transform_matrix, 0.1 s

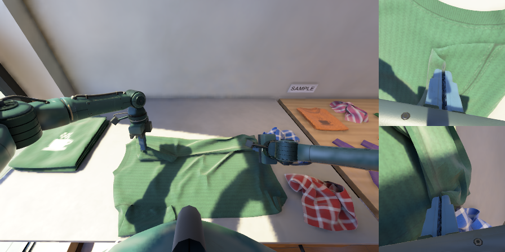R 539 -299 834, 68 0 -73, 73 0 68, 2. L 520 195 864, -23 -1 -97, 97 1 -23, 3. Base. Head 0 41. Camera 113 0 1338, 75 0 -66, 0 -100 0
right matrix: -0.001 0.730 0.683 0.539 1.000 -0.002 0.003 -0.299 0.004 0.683 -0.730 0.834; gripper: 0.002
left matrix: -0.007 0.972 -0.234 0.520 1.000 0.005 -0.009 0.195 -0.008 -0.234 -0.972 0.864; gripper: 0.003
base: 0.000 0.000 0.000
head: -0.001 0.722

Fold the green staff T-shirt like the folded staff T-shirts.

right matrix: -0.001 0.736 0.677 0.538 1.000 -0.002 0.003 -0.301 0.004 0.677 -0.736 0.834; gripper: 0.000
left matrix: -0.008 0.953 -0.302 0.545 1.000 0.005 -0.009 0.198 -0.007 -0.302 -0.953 0.857; gripper: 0.000
head: -0.001 0.723
